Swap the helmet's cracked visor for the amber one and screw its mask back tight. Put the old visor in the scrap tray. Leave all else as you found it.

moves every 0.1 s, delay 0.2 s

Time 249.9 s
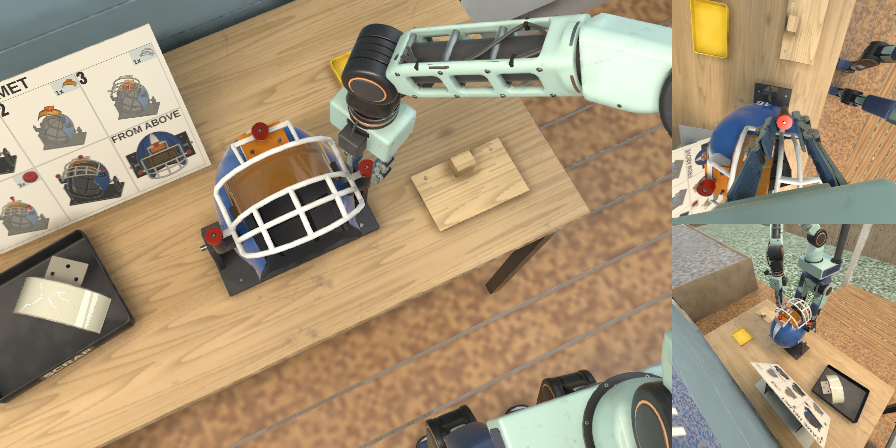C572 R512745352500600500577500437031e579630319

R500500500500543501500
R499500500500552501500
R500500500500555500500
R500500500500555500500
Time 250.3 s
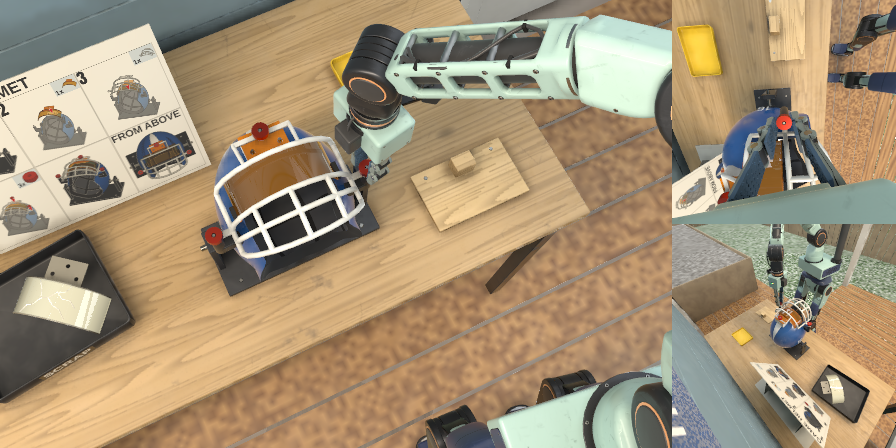C572 R512745352500600500552500414025e577628317

R500500501500553500500e490495490
R500500501500536500500
R500500500500518500500
R500500500500509500500
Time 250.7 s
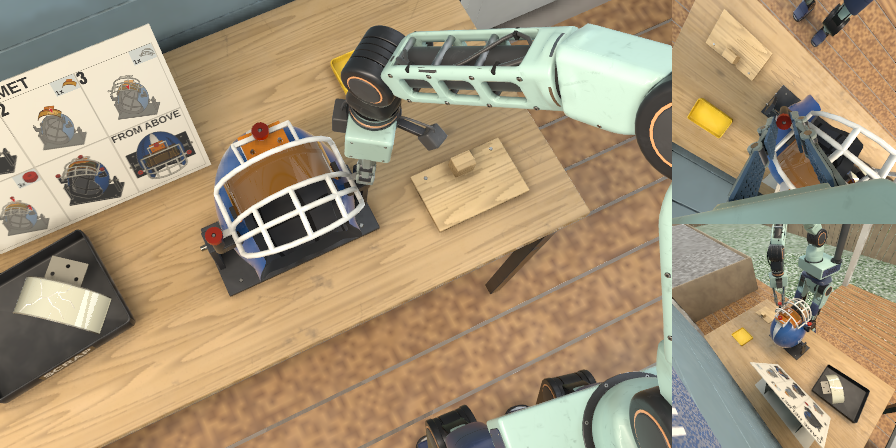C572 R512745352500600501475501403025e572625311

R500500500500507500500
hold
hold
R501500500500501500510
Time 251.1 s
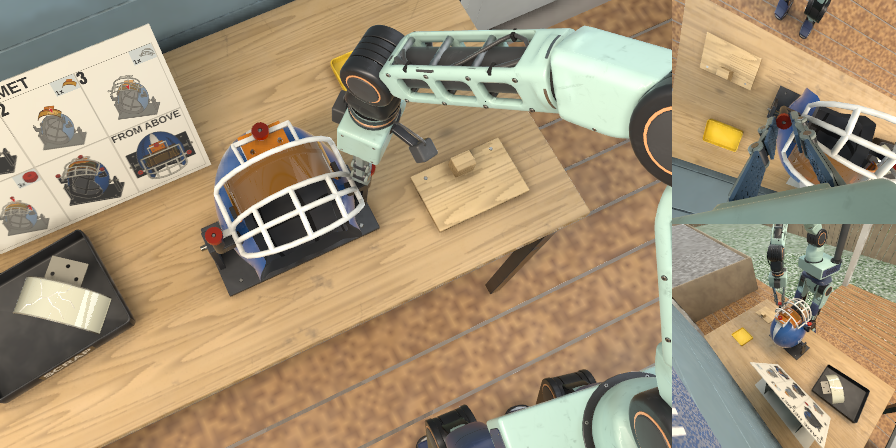C572 R512745352500600500457500410024e571625310

R501500500500501500508
hold
hold
hold
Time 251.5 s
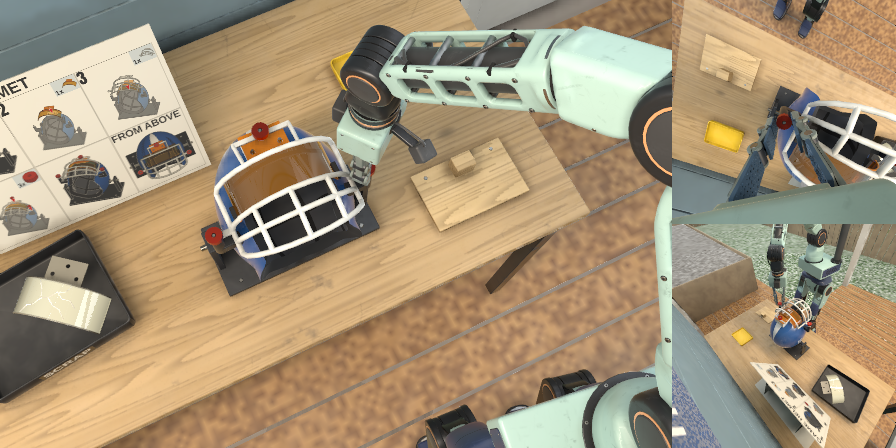C572 R512745352500600500456501410031e571625310

hold
R500491500
R500480500500499500503
R504470499500495499500
R509467499499489497512
